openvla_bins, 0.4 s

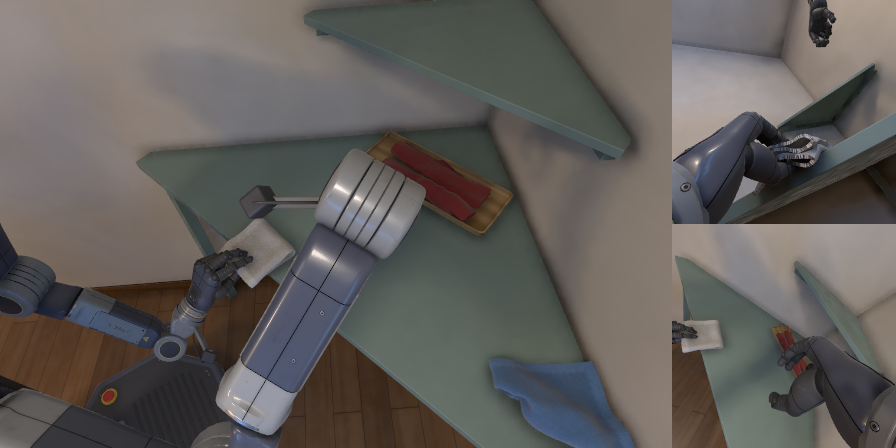R 28 1 559, 5 54 84, 5 -84 54, 42, tips 15 18 124, 24 75 126, 7 76 125, -10 40 66, -22 39 59. L -196 78 892, 72 -53 45, -1 63 77, 7, tips 12 -30 125, 23 -52 126, 3 -51 126, -10 -42 57, -22 -41 51. Base. Camera 776, -5 -59 -81

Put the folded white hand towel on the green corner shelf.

128 128 128 128 128 128 113 128 128 128 128 128 128 128 128 128 128 128 128 128 128 128 128 125 125 126 127 129 1 128 128 128 128 128 128 128 128 128 129 127 127 128 128 128 128 128 128
